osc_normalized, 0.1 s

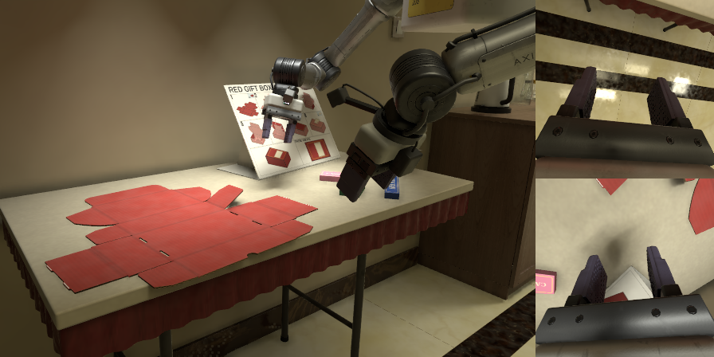R 426 -104 144, 21 22 -95, 97 8 24, 51. L 376 402 160, 18 -48 -86, -86 -50 9, 64. Base. Camera 621 1006 338, -15 -95 -27, -99 15 1

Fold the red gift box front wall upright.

[0.052, 0.041, -0.030, 0.038, -0.054, 0.072, 0.15, 0.014, -0.005, 0.011, 0.023, -0.086, -0.067, -0.36, 0.000, 0.000, 0.000]
